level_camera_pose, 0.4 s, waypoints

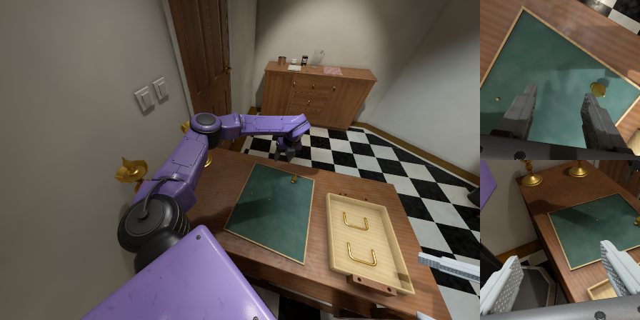R 334 364 32, -65 55 53, 58 -9 81, 94. L 204 547 537, -4 99 17, 100 4 0, 54. Base. Head 48 46. Camera 734, 0 72 69, 100 0 0
R583591258435555553558491581094 L551637384496599517600504500054 B500500500 E500500

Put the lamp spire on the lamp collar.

L573647381500600500600500496054
